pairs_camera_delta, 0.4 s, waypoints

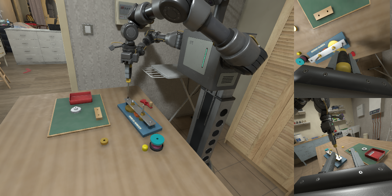R -132 -238 948, -15 49 -86, -99 -14 9, 46. L -99 -123 770, -8 88 46, 18 -45 88, 29. Base. Camera 462, 8 -88 -47

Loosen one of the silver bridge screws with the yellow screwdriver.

R: position x=+0 y=+0 z=+0 | L: position x=+2 y=-5 z=-3 rotation rx=-2.6 ry=+34.4 rz=+18.0 grip=-28 | base forward=+0 left=+0 turn_left=+0.0
